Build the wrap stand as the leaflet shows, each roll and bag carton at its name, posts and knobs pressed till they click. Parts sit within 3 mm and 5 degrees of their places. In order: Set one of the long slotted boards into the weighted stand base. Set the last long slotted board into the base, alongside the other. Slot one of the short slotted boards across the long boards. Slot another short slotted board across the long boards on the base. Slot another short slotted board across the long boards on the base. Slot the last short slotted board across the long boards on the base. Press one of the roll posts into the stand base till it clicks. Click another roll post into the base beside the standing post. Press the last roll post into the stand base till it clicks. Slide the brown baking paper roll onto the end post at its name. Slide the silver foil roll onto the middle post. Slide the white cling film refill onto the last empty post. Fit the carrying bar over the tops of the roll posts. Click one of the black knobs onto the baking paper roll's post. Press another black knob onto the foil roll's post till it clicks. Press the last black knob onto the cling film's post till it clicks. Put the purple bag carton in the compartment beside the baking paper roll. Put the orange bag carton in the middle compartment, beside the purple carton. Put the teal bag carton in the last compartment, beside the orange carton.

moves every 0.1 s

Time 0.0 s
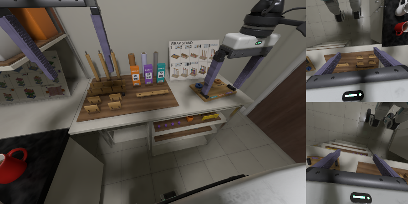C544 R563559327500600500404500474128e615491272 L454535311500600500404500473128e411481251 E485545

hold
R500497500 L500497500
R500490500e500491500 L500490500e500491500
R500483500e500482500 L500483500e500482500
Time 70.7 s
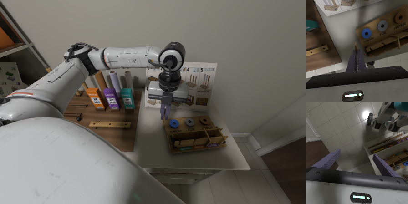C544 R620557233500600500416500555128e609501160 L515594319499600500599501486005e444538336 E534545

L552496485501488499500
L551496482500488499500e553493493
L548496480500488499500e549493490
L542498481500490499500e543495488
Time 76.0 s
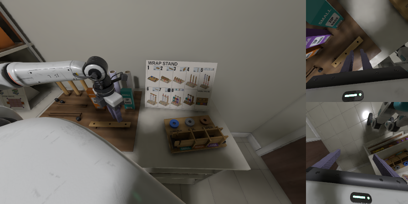C544 R620556233500600500416500555128e609501160 L453606325500600501579500438026e384537303 E534545

L445501501500513500500e469494445
L445501502500513501500e475497446
L445501502500514501500
L444501502500514501500
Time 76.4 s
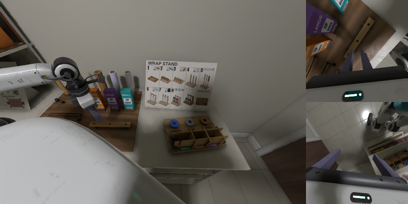C544 R620557233500600500416500555128e609501160 L428607326501600500565500424026e373534278 E534545

L445501501500513501500
L445501501500513501500e495497461
L445501501500514501500e498500468
L445501502500514501500e499499472
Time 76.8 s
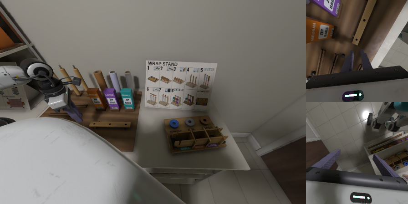C544 R620557233500600500416500555128e609501160 L404608326501600500548500412026e370533260 E534545

L445501502500514500500e500500477
L445501501500514500500
L445502501500513501500
L446502498500513501500
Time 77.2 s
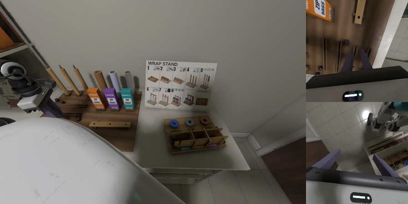C544 R620557233500600500416500555128e609501160 L380608326501600500530500405026e371533252 E534545

L447501495500514501500e501501491
L448501488501513501500e501505488
L450501480501512501500e502503483
L453503473500511501500e503500481
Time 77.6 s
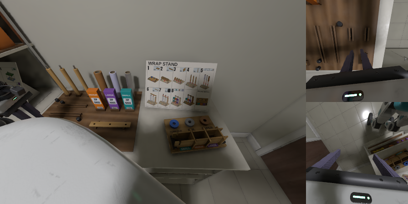C544 R620557233500600500416500555128e609501160 L357609319501600500511500401026e371533246 E534545

L457505472500511501500e503502483
L465505477500509501500e502504488
L475504484500506501500
L485502490500503501500
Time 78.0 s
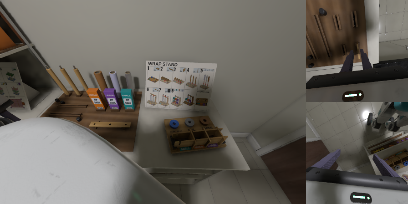C544 R620557233500600500416500555128e609501160 L344611309501600500500500400026e373535240 E534545

hold
hold
hold
hold
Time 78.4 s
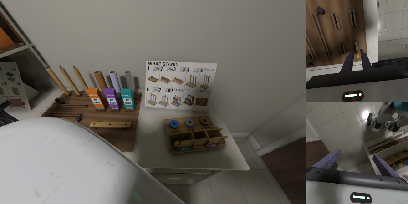C544 R620557233500600500416500555128e609501160 L343611309500600500500500400026e373535240 E534545

L500507500
L500513501
L500517501
L500518500
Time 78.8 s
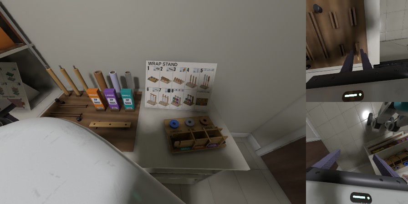C544 R620557233500600500416500555128e609501160 L343617309500600500500500400026e372537241 E534545

L500516499
L500513500500501500474
L500508500
L500503500
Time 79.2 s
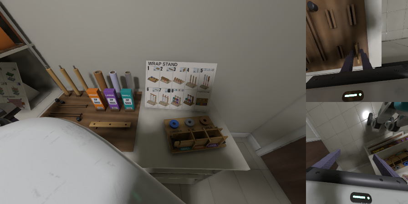C544 R620557233500600500416500555128e609501160 L343622309500600500499500400026e372538241 E534545

hold
hold
hold
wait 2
L500491501
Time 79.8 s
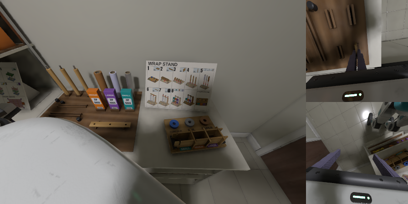C544 R620557233500600500416500555128e609501160 L343622309500600500499500400005e372538241 E534545

L500481501e500496497
L504473504500499500500
L510471508501497500500
L523478515500494500500
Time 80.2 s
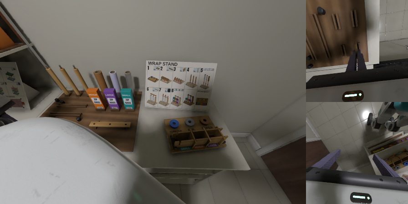C544 R620557233500600500416500555128e609501160 L345611311500600500501500400005e372534241 E534545

L535488522500491500500e498495511
L543494526500489500500e497500516
L547495526500488499500
L550495521500487499500
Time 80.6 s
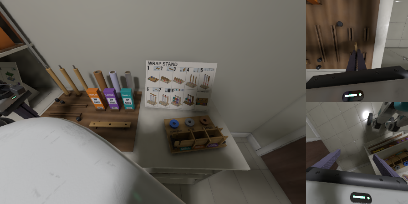C544 R620557233500600500416500555128e609501160 L363607321500600500517500401005e371533247 E534545

L552495514500486500500
L554495507500486500500e499500511
L555495502500486499500e499501509
L555495500500485499500e499500512
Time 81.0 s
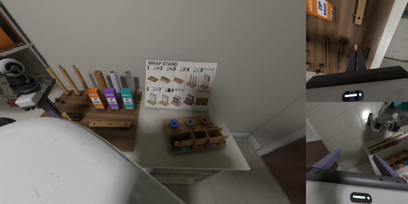C544 R620557233500600500416500555128e609501160 L386604326499600500537501407005e371531252 E534545

L554495498500485499500e499501515
L554495498500485499500e499501519
L555496498500485499500e500501526
L555496498500485499500e503502534
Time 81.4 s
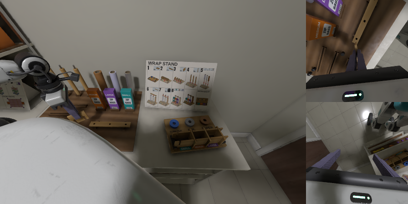C544 R620557233500600500416500555128e609501160 L410602325499600500557501418005e370531262 E534545

L555495498500485499500e504504538
L555495498500486499500
L555495499500486499500
L555496498500485499500
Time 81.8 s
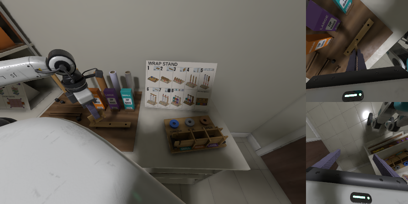C544 R620557233500600500416500555128e609501160 L435600325500600500573501431005e374533281 E534545

L554495498500485499500
L554495498500485499500
L555495498499485500500
L555495498500485500500
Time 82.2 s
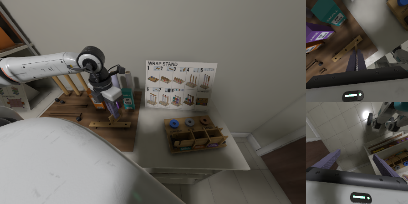C544 R620557233500600500416500555128e609501160 L459598324499600500586501449005e386537306 E534545

L555496498500485499500
L555495498500485499500e551504543
L555495498500485499500
L555495498501486499500
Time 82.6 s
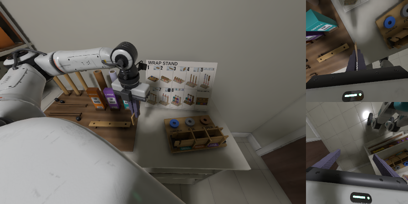C544 R620556233500600500416500555128e609501160 L483595323499600500595501470005e409538326 E534545

L555495496500486499500
L554495491500486500500
L552496485500486500500
L550496478501487499500
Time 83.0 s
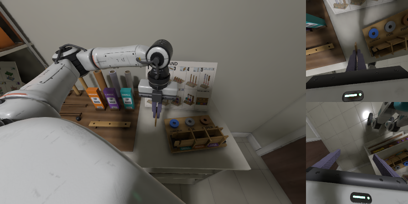C544 R620556233500600500416500555128e609501160 L506593320499600500600501491005e435538335 E534545

L547495473501487499500
L543496471500488499500
L538499473499490499500
L527507480500493499500
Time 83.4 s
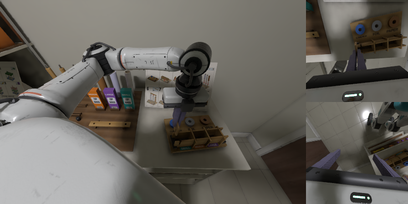C544 R620556233500600500416500555128e609501160 L526592308499600500600501509005e458537336 E534545

L515514488500496499500
L506518495
L501517499
L500511500
